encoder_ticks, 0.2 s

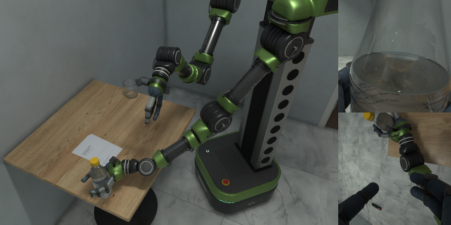R joints -40 40 97 11 -68 164, 610 247 329, 39 33 -86, -47 -73 -49, 45, tips 0 -32 146, 12 30 147, -12 30 147. L joints 6 38 33 122 -33 -37, 885 292 98, 95 32 0, 32 -95 0, 55, tips 0 35 147, 12 -38 147, -12 -38 147. Torso joints 518. Camera 764 980 1031, -22 -71 -67, -95 32 -3
1593,2509,3156,2169,1271,3918,45,0,-32,146,12,30,147,-12,30,147,2121,2478,2429,3435,1672,1632,55,0,35,147,12,-38,147,-12,-38,147,518

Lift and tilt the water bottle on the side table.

1593,2509,3156,2169,1271,3918,46,0,-32,146,12,31,147,-12,31,147,2122,2478,2428,3435,1672,1633,6,0,3,139,12,-12,141,-12,-12,141,518
